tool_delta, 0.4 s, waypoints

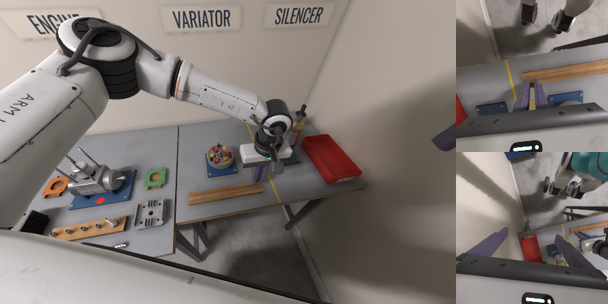R 400 163 149, 0 100 0, -98 0 20, 128. L 98 455 265, 0 100 0, -99 0 -17, 12. Base. Head 11 49. Camera 1336, 0 76 65, 100 0 0

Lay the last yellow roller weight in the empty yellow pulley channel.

R500500500 L392570450500500539496 B500500500 E500500
